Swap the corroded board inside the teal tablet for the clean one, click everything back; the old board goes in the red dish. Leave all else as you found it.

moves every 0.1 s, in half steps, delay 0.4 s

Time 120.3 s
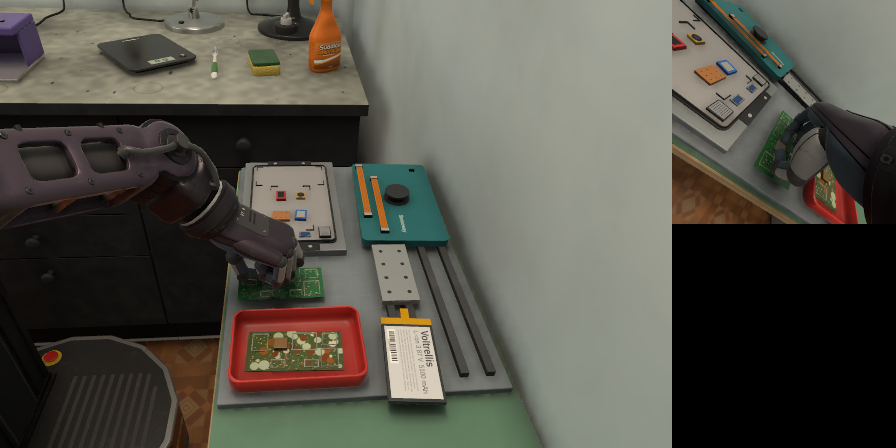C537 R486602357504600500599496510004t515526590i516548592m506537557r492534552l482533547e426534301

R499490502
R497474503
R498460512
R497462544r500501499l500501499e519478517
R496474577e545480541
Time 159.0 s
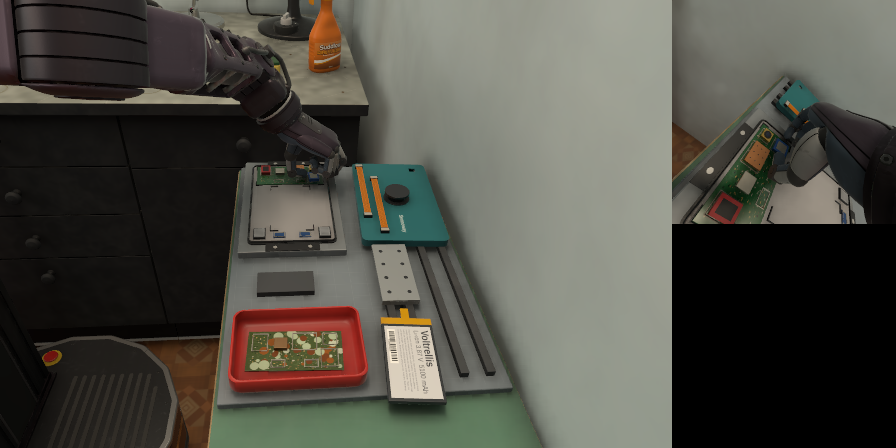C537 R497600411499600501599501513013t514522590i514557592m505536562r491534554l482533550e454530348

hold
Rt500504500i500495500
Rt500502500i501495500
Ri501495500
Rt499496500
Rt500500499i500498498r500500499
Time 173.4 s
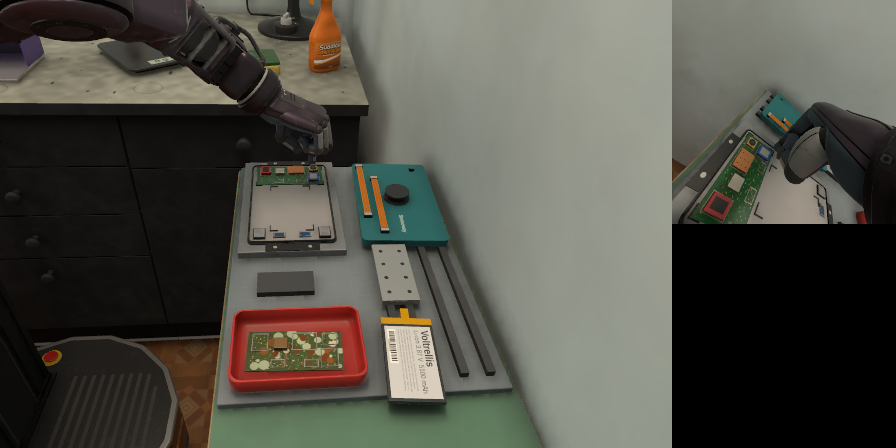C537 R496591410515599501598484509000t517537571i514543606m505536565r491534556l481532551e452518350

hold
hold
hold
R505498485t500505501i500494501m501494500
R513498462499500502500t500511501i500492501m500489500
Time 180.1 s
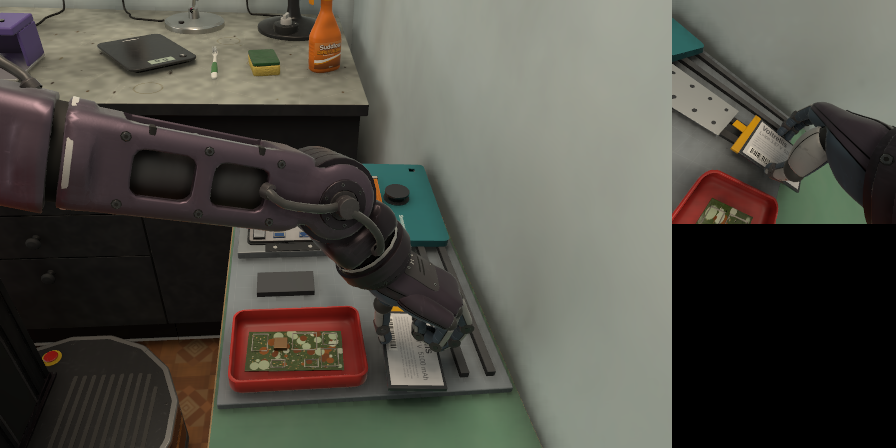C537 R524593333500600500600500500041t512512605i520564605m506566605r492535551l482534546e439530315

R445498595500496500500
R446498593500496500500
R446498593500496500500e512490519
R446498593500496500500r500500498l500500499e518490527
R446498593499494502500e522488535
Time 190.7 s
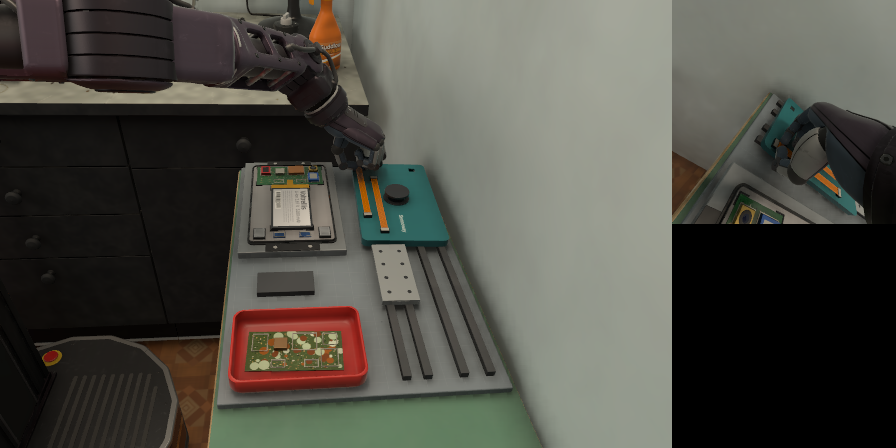C537 R515600417504600500600496506000t514530590i516546591m505537561r492534554l482533549e455534361

R496478501
R486468497500498500500
R457474489
R426488476500498500500e493468447
R405496469500498500500l500500499
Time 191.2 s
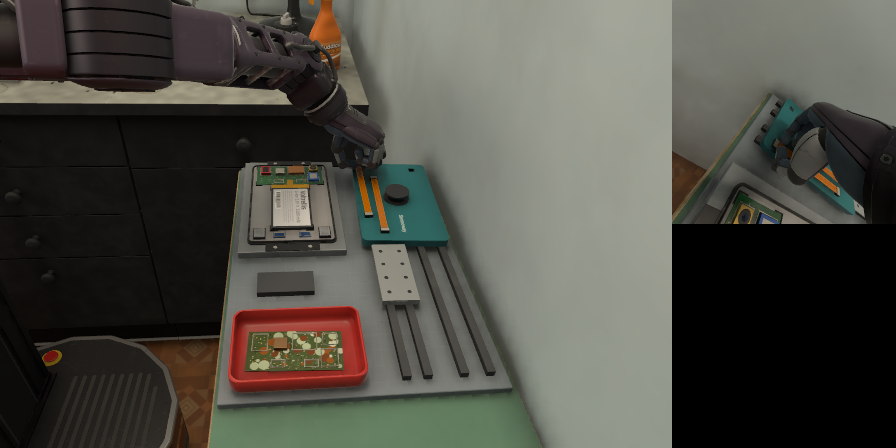C537 R515599417504600500600496506000t514529590i516546591m505537561r492534554l482533549e455533361

R400498465
R403500468499496502500
R412502472e489488458
R439510481
R465518490
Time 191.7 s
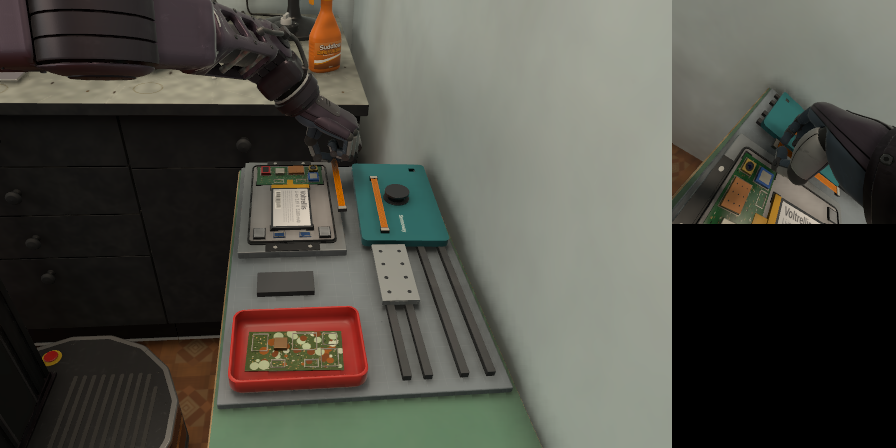C537 R505594414504600500600496507000t514529590i516546591m505537561r492534554l482533549e454527351

R484518497
R494510500
hold
hold
hold
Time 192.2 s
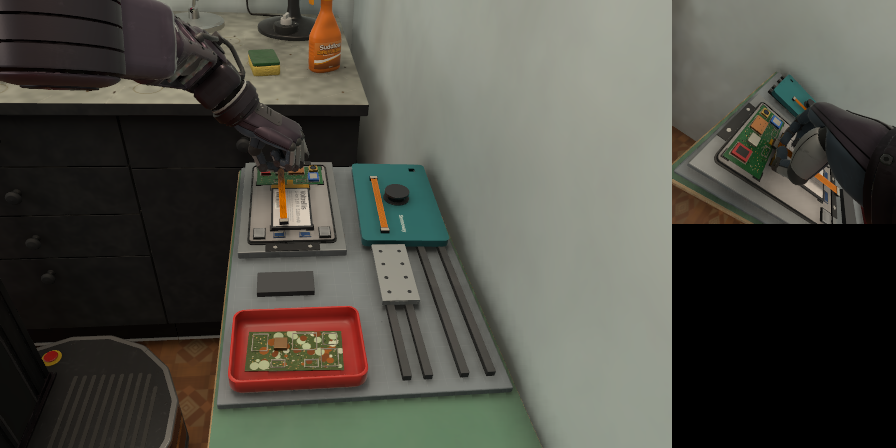C537 R485595407504600500599496509000t514529590i516546591m505537561r492534554l482533548e452526342

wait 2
R497504503497502501500
R499510504495504502500
R499514504
R499512502
R497508501
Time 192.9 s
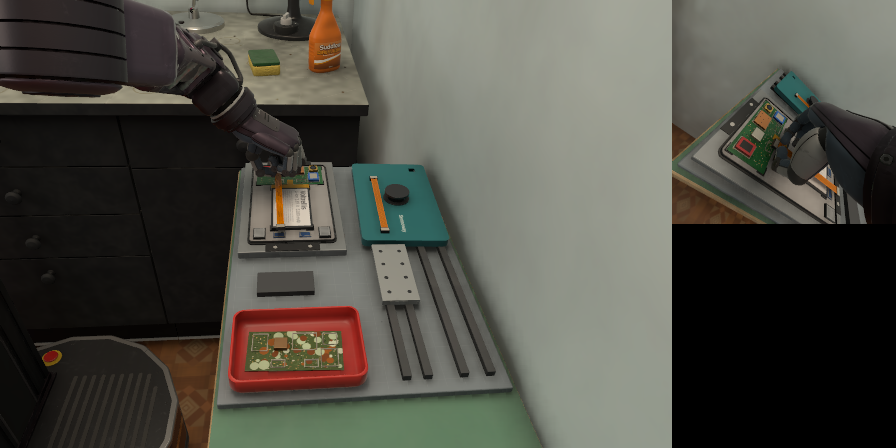C537 R484597406504600500600496509000t514529590i516546591m505537561r492534554l482533548e452526342

R497504501t501501500
Ri500499500
Rt500501500
hold
hold
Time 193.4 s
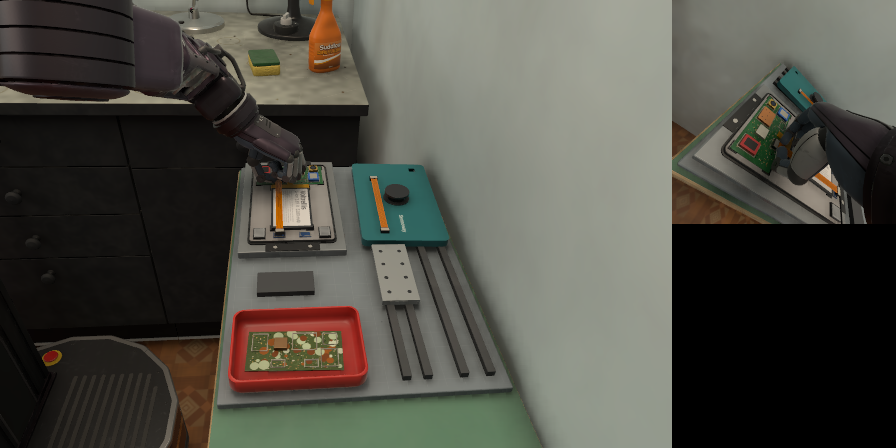C537 R484600406502600498600498507000t514529590i516546591m505537561r492534554l482533548e453528344

hold
R502500507498506499500
R504500512498512499500
R504500512500510500500
hold
hold
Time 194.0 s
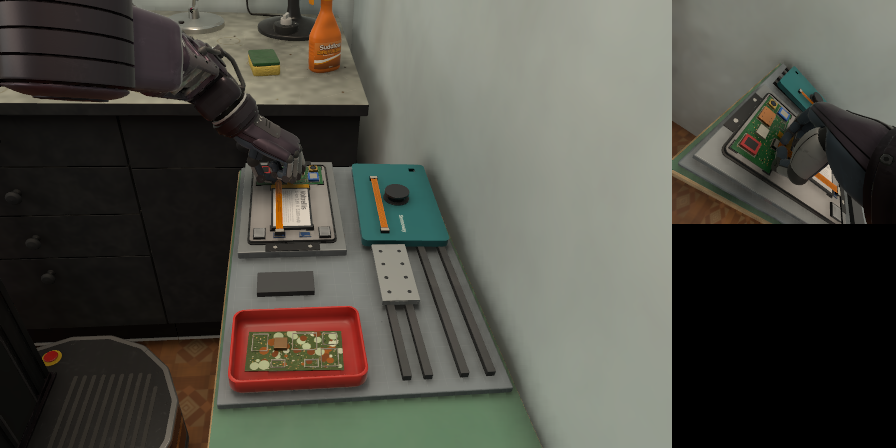C537 R484600406502600498600498507000t514530590i516546592m505537561r492534554l482533548e453528344

hold
hold
R497502508500496500500
R495502507500492500500
hold
hold
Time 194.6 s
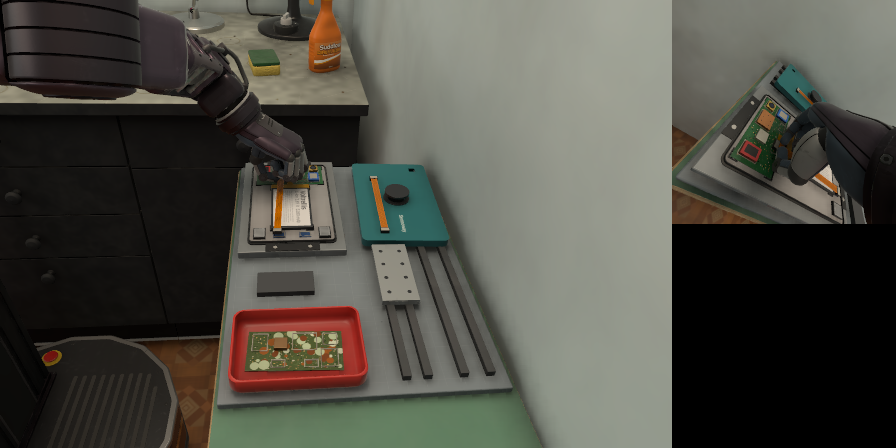C537 R485600407502600497600498501000t514529590i516546592m505537560r492534554l482533548e453529346

hold
hold
hold
hold
Rt501500500i500499500
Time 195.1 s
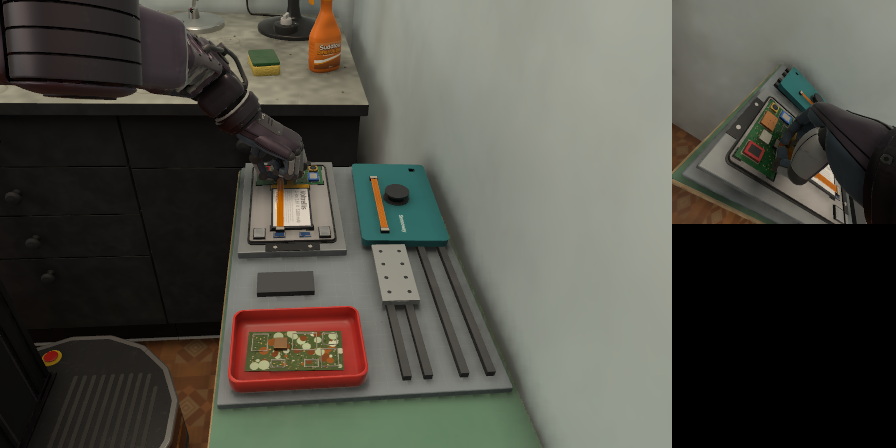C537 R485600408502600498600498505000t514530590i516546592m505537560r492534554l482533548e453529346

Rt500498500i500502500
Rt500495500i500505500
Ri499505500
Rt500498500i499505500
Rm500500501r500500501l500500501
hold
Ri500501500
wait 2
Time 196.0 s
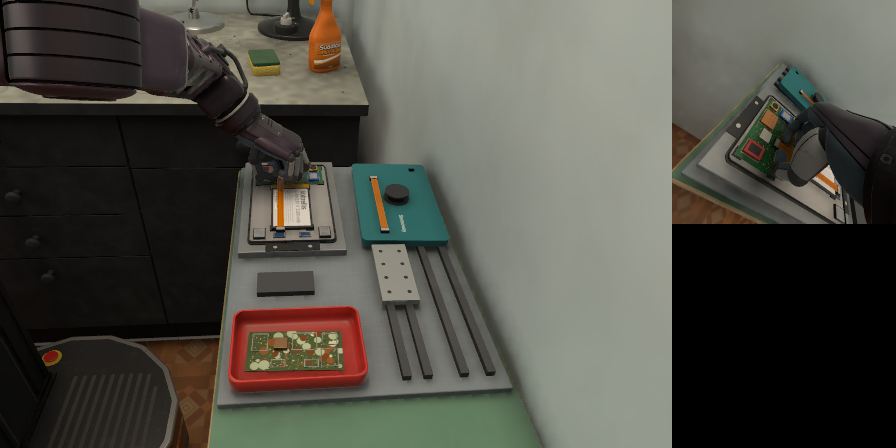C537 R485600408502600498600498505006t514525590i515551591m505537560r492534554l482533548e453529346

R496482499501498498500t500500501
R495466496503494499500m500500501r500500501l501500501e493474483
R494460494503494499500e491468478
R494466494503494499500
R496478499
R497486501
R499494502500498500500
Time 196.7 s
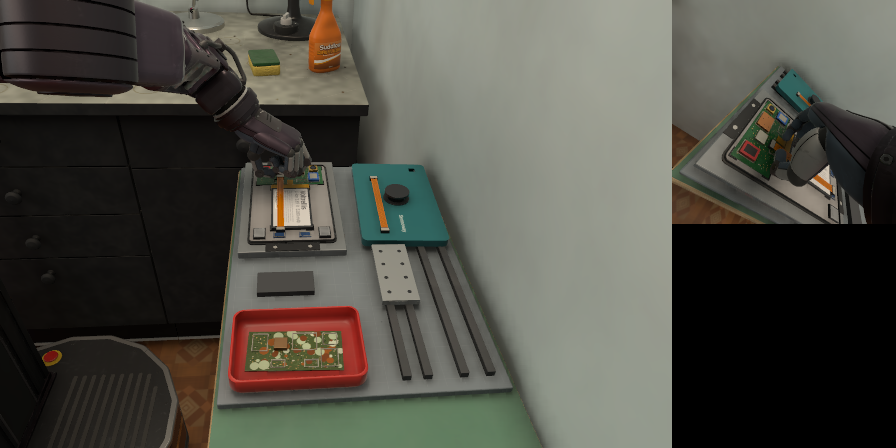C537 R485598407503600498600497506006t514526590i515553591m505537561r492534555l482533549e452527344

hold
hold
R497500501
hold
hold
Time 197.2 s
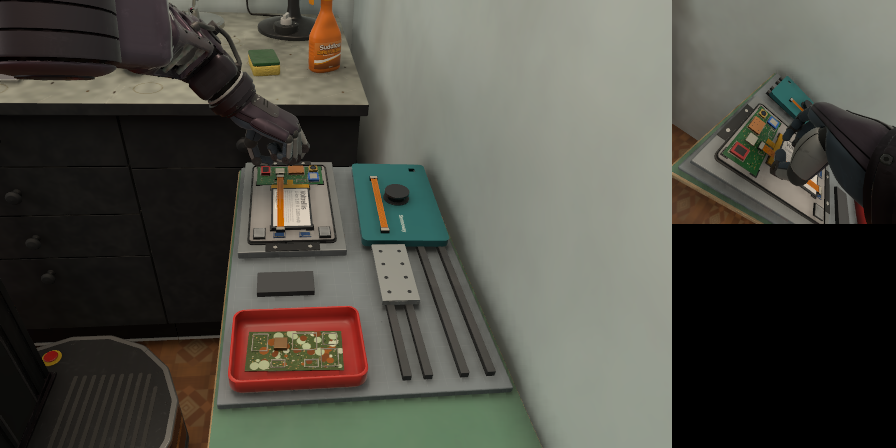C537 R484592406503600500600497509006t514526591i515553591m505537562r492534556l482533550e451523341

R498510506
R499522508
R499530510500502500500
R499530508
R498526506
R499518504
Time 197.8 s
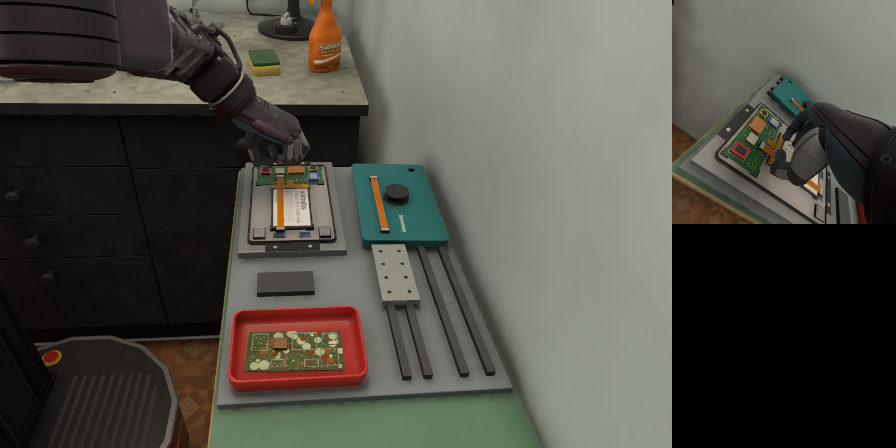C537 R484594406504600500599497510006t514526591i515553591m505537562r492534556l482533550e451524341

hold
R497504501
hold
Rt500504500i500495500
hold
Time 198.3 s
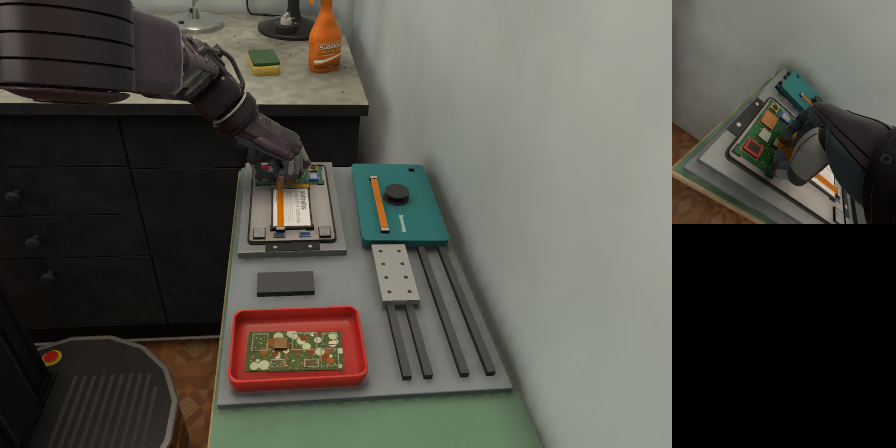C537 R484600408503600500600497509006t514526591i515553591m505537562r492534556l482533550e453529344

R499498504t500504500
Rt501503500i501495500
hold
Rt500499499i500499499
R497500501i500500499m500500499r500500499l500500499
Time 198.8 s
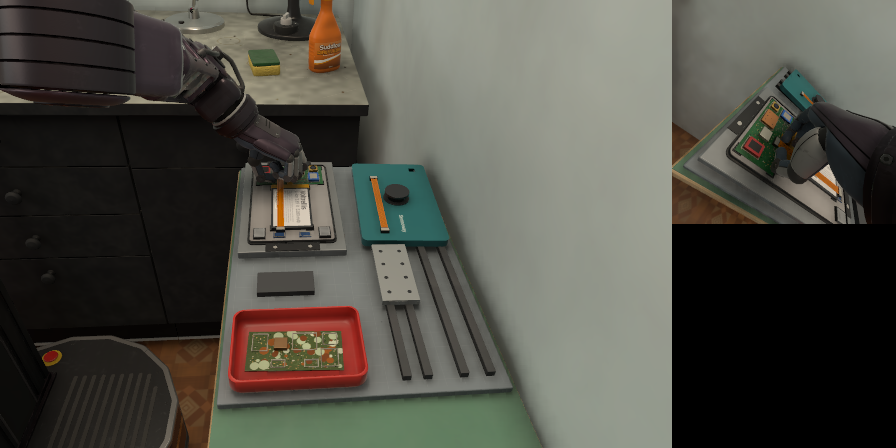C537 R484600408503600500600497509001t514529591i515549592m506537562r492534556l482533550e453529344

hold
Rt500501500i500499500r500500498
Rm500500499l500500499
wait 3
R499498502
R499496502
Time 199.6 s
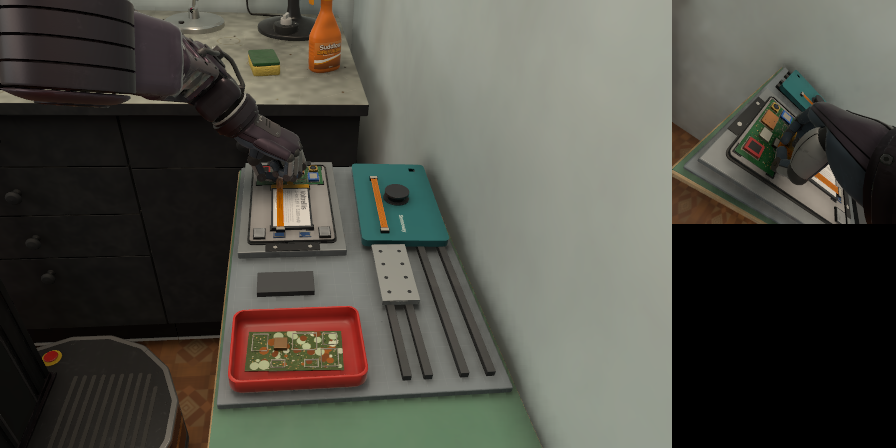C537 R484600408503600500600497509000t514529590i516547591m506537561r492534554l482533549e453529344

R497492501
R497488497
R496486492i500499500e496484492
R496490492
R497494497498500499500
Rt500501500
hold
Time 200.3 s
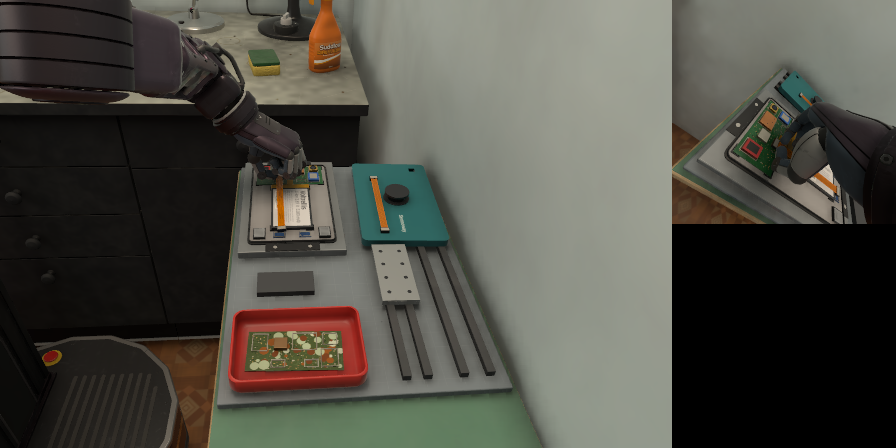C537 R484599407504600500600496509000t514530590i516546591m506537561r492534554l482533548e452528343

hold
Ri500499499
R497500501
hold
Ri500499500
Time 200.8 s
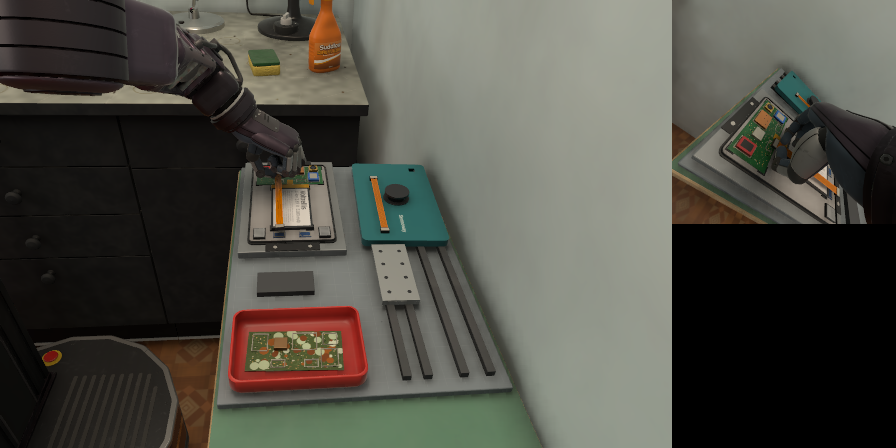C537 R484598406504600499600496509000t514530591i516546592m506537561r492534554l482533548e452526342

hold
hold
R499498502501500504500
R499500502499500510500
R499500502497500516500
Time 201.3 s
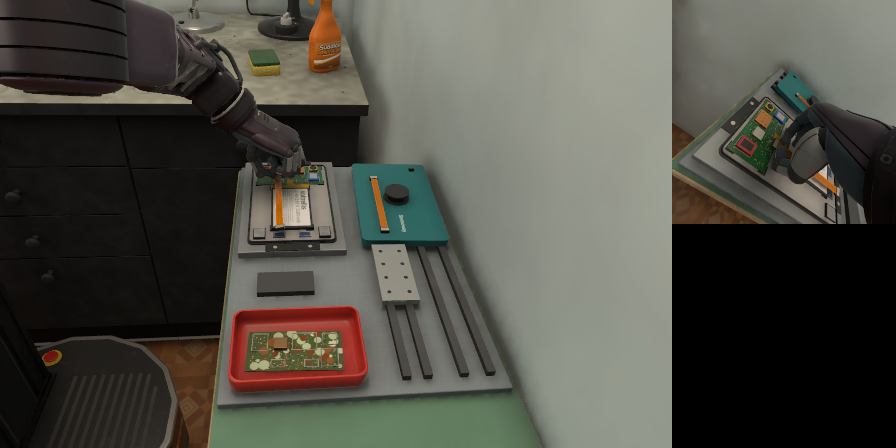C537 R484598406504600499600496509000t514530591i516546591m506537561r492534554l482533548e452526342

R499502504498500518500
R499502504498500516500
R499504502497500514500
R499508502
R497510501499500504500
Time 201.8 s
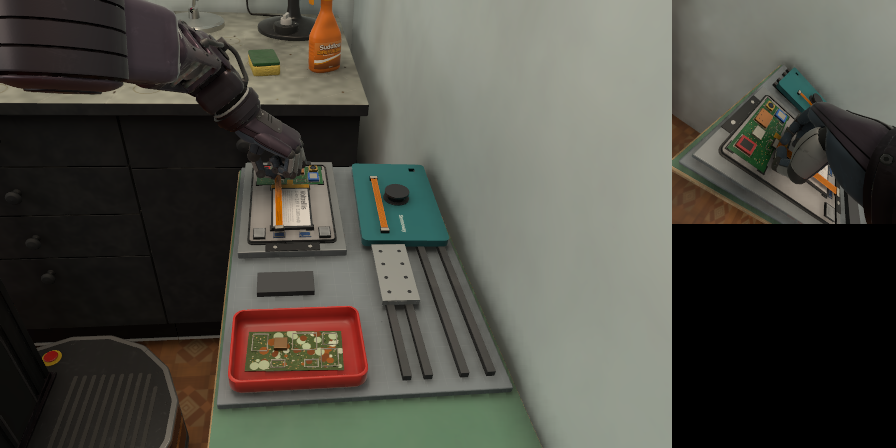C537 R484598406498600498600503509000t514530591i516546592m506537561r492534554l482533548e452526343

R497508501
hold
hold
hold
hold
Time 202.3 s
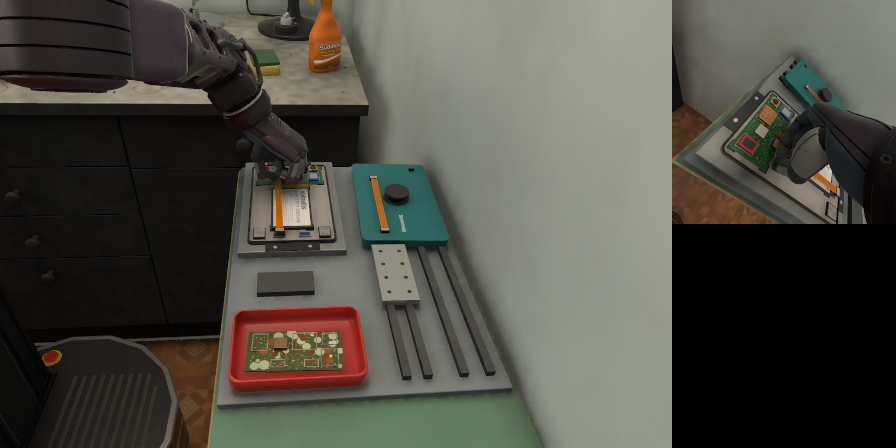C537 R484599406488599497599512509000t514530591i516546592m506537561r492534554l482533548e452526344

hold
hold
R499500502500502500500
R501500503500504500500
hold
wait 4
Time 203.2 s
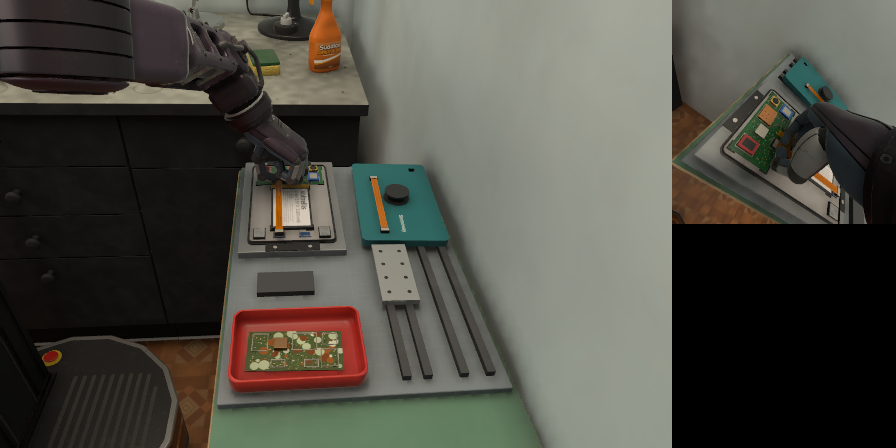C537 R484600406487599497599513507000t514530591i516546592m506537561r492534554l482533548e452527344

hold
Rt500499499i499503500r500500501l500500501
Rt500497499i499506500m500500501r500500502
R497502501t500496500i499507500m500500502
Rt500496500l500500501
Ri499504501
R499500502i499504501
hold
Ri499504501
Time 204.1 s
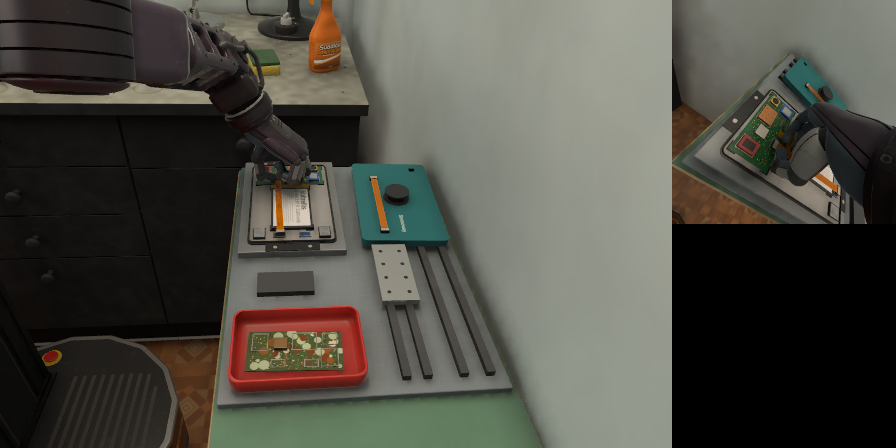C537 R484600406487599497599513507004t514527590i515551591m506536562r492534555l482533549e452527344

hold
Ri499503502
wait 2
R497500501501500496500
R497502501502498494500
R497502501501496492500i500501501
R497502503501496492500
R495500502500496494500
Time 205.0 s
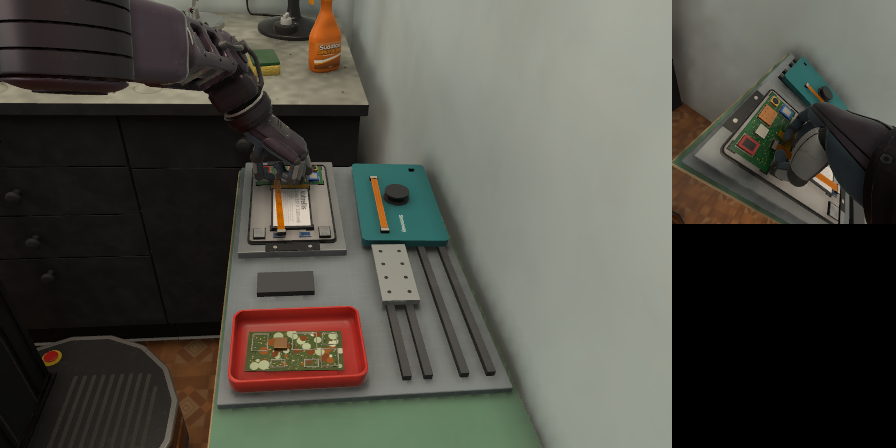C537 R484600406487599497599513507007t514525590i515554591m506537562r492534555l482533550e452527344

R495500502502496494500
R496500501503496492500
R496500501501498492500i500499500
R496500501501498492500e500500500
R495500502501496492500
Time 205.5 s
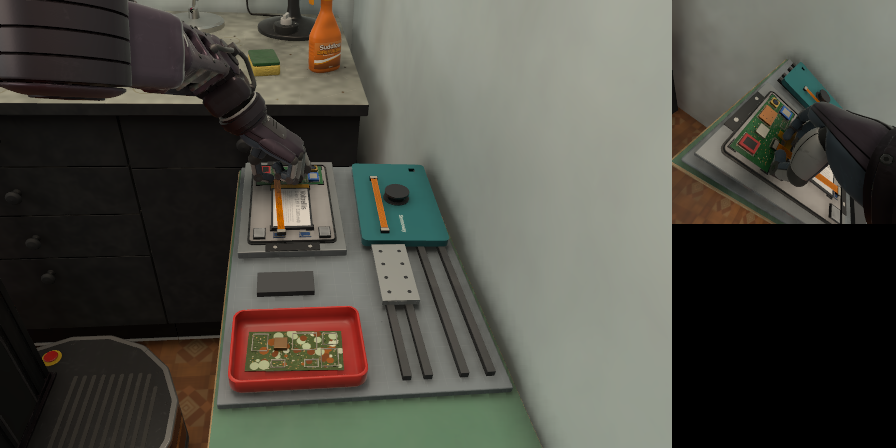C537 R484600406493600498599507509008t514525590i515554592m506537562r492534555l482533550e452527343

R495500502503496492500t500501500
R497500501502496494500i500499499
R497498501501498496500
hold
hold
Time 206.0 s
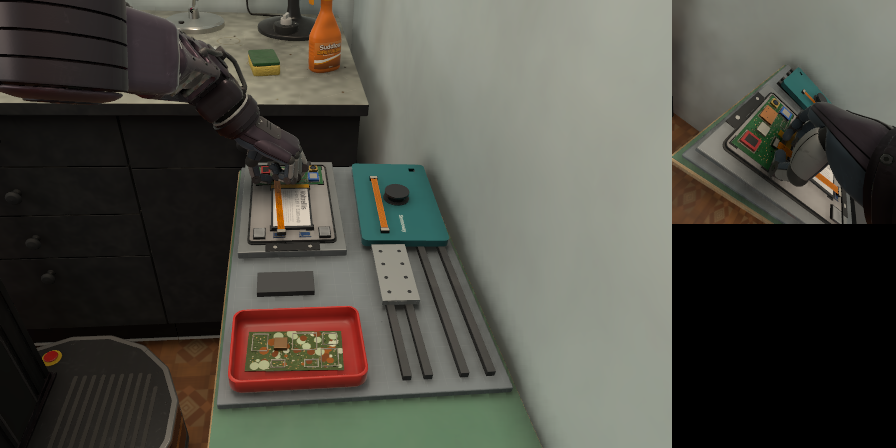C537 R484600406500600500599500512008t514525590i515554592m506537562r492534555l482533550e452528342

Rt500504500i500495500
hold
Ri500495500
Ri500495500
Rt500502500i500495500
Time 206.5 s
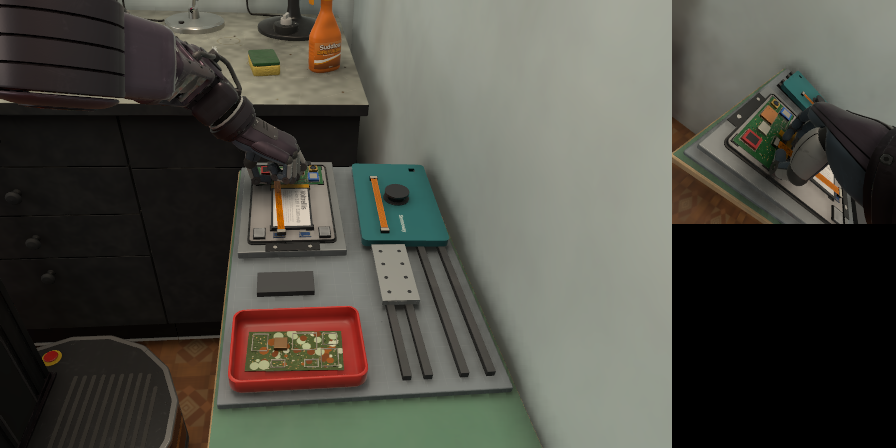C537 R483600406503600501599497514007t514526590i515553591m506537562r492534555l482533550e452528341

Rt500502500i500497500
Rt500499499i500499499m500500499r500500499
Ri500500499l500500499
Rm500500498
Rt500501500i500498500r500500499
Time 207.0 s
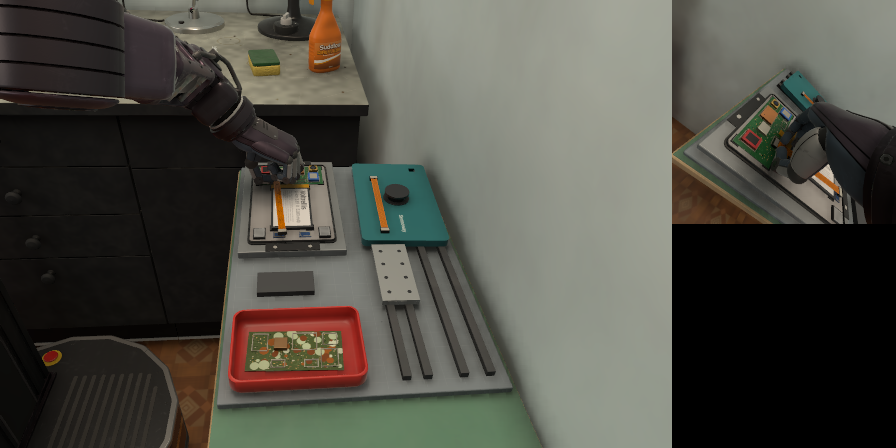C537 R483600406503600501599497514000t514529590i515547592m506537562r492534555l482533550e452528341

hold
Rl500500499
hold
hold
R499498502
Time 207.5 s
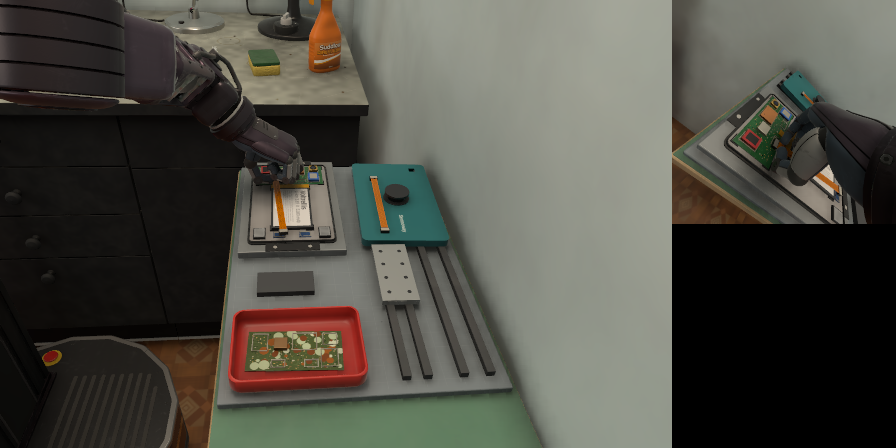C537 R484600406503600501599497514000t514529590i516546591m506537561r492534554l482533549e452528341

R499496502
R499492502498502499500
R499490502498504499500
R499488502500506500500t500502500
R501490503500506500500
R501492503
R499496502500502500500
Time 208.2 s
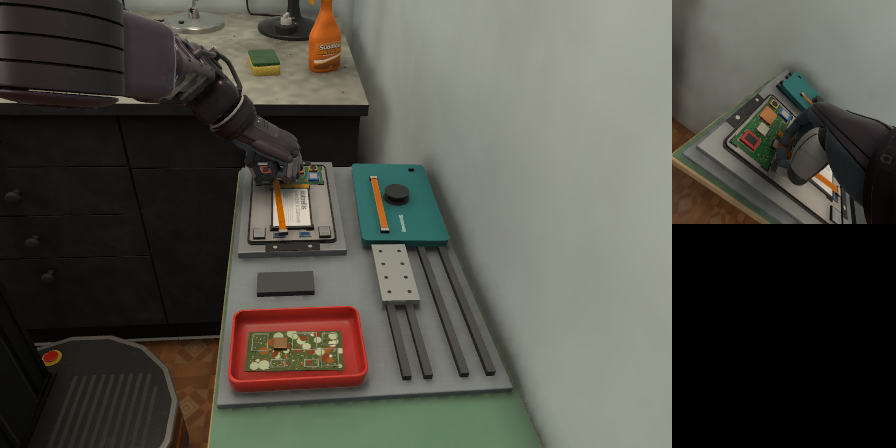C537 R484599406503600501599497514000t514529590i516545592m506536560r492534554l482533548e452528341

hold
hold
hold
hold
R499500502499502502500
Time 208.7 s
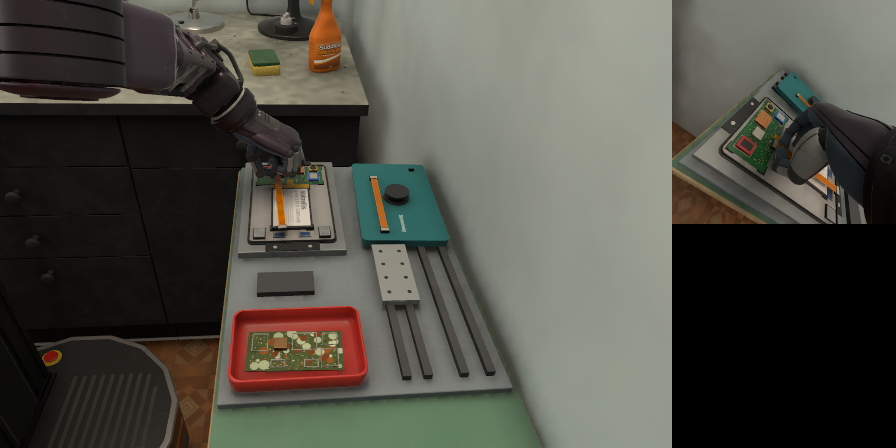C537 R484598406503600500599497510000t514529591i516545592m506536560r492534554l482533548e452527341

R499502502498504506500
R501506504497506508500
R501508503497506508500
R499508502
R497508501
R497506501
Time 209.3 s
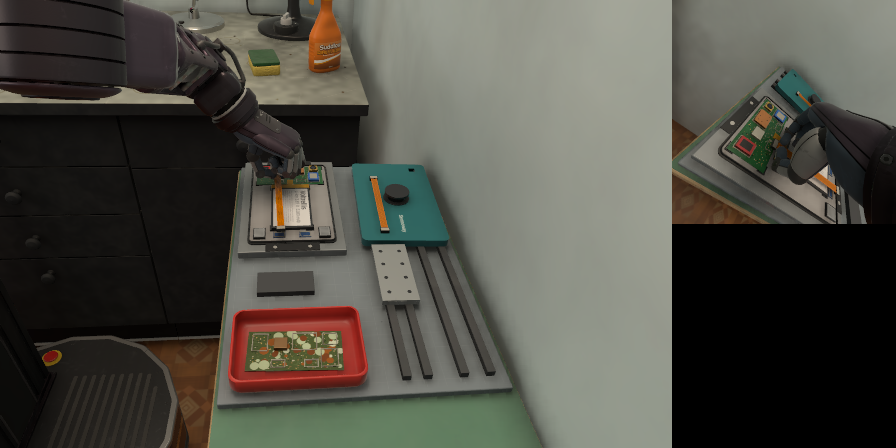C537 R484598406501600500600499508000t514529591i516545592m506536560r492534554l482533548e452527342

R499504502
hold
hold
hold
hold
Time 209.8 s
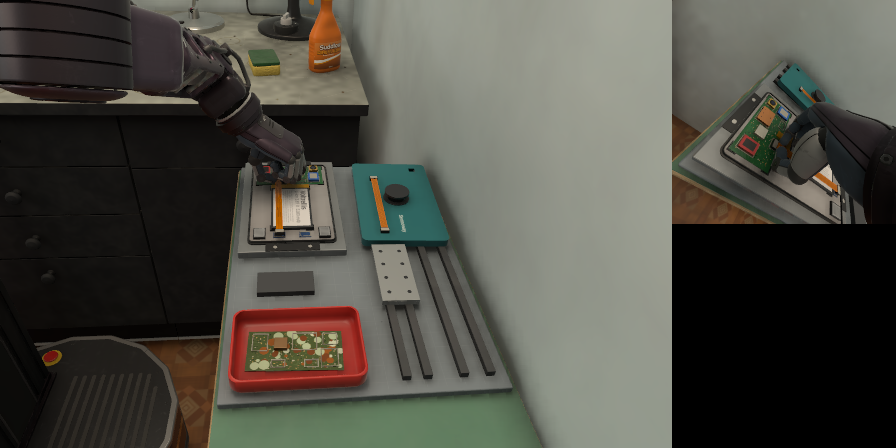C537 R484600406498600499600502506000t514529591i516545592m506536560r492534554l482533548e452528343

hold
Rt500501500
Rt500499500i500499500
R497502501t500498500i500502500
Rt500495500i499505500
Rt500493501i499509500
Rt500494500i499509500m500500501r500500501l500500501
Rt501500500i499507500m500500502
hold
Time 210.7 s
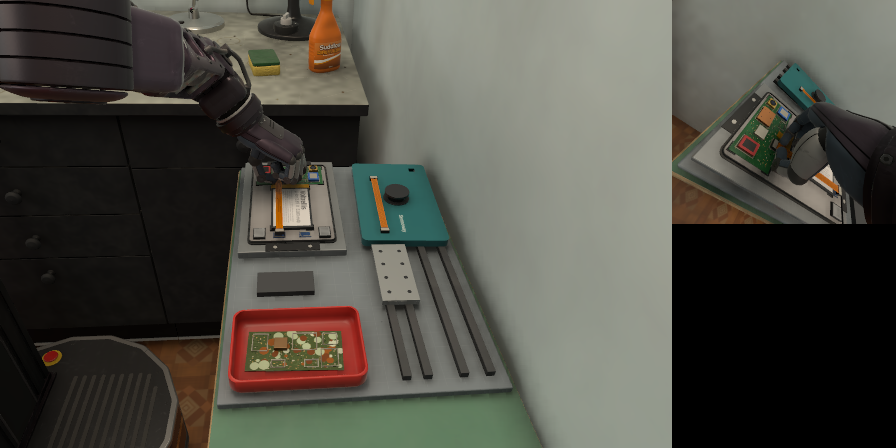C537 R484600406498600499600502506000t514528591i516546592m506536560r492534554l482533548e452528343

Rl501500501
hold
hold
R499478502i500501500e497480501
R499460502e496468501
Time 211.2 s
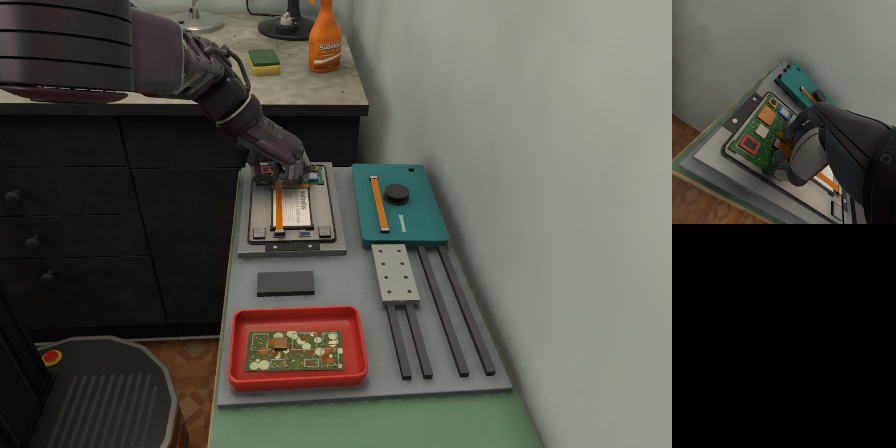C537 R484600406498600499600502506008t515525591i515555591m506536562r492534555l482533549e452528343

R497450501i500499500
R497454501i500498500
R497472501
R499488504i500498500
hold
hold
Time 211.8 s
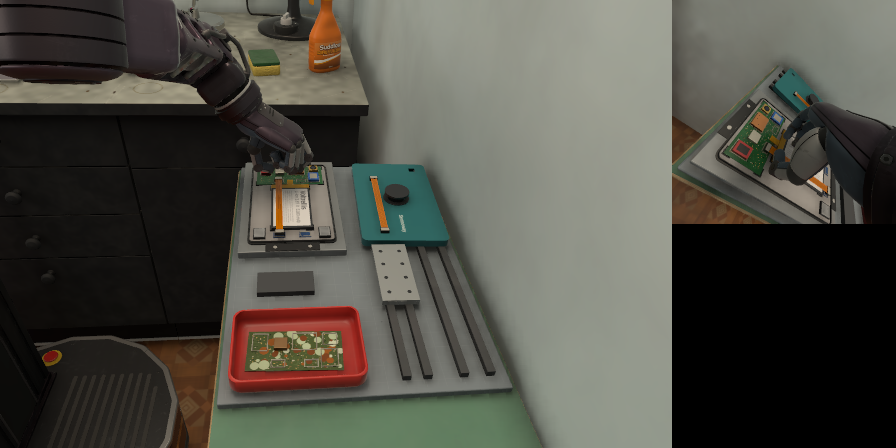C537 R484594406498600499600502506008t515525591i514556591m506536562r492534555l483533550e452524343

hold
Rt503502500i500503502m499500501
Rt520512501i498519507m499500512r500498505l500500501
Rt535526495i501543505m497525538r498507529l499500512
Rt536539484i503554494m498569537r494542545l493517533
Rt519546474i508543487m499585512r493580527l484553531
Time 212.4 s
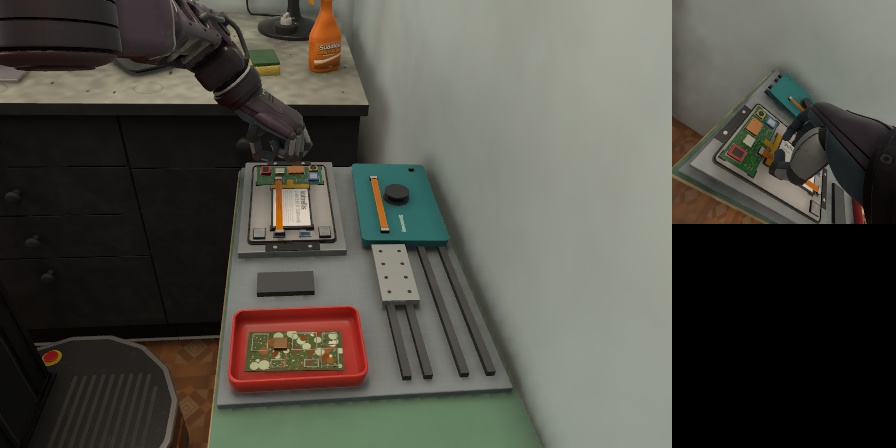C537 R485591406498600499600502506007t515525591i515553591m506536562r492534555l483533550e451522342

Rt500540473i507523487m501565488r494580497l483565511
Rt490525483r499550480l489551491
Rt491510494i501499501m500507495l496521489
Rt496496504i496481514m499484510r501497502l500505496
Rt495482510i493454522m499443513r502463518l503483510
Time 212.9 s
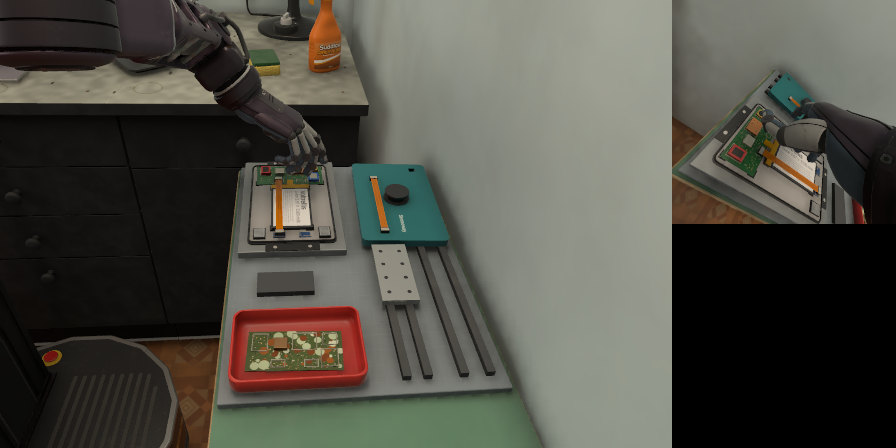C537 R485591406498600499600502506028t557562579i517609592m503596605r487571602l477549584e451522342

Rt487470511i494434516m501419486r504425504l509452508
Rt477462503i498442504m502435462r505425472l515437483
Rt476468495i500466498m502469461r505452458l512453468
Rt484480495l509482470
Rt492491497m501499494r501498490
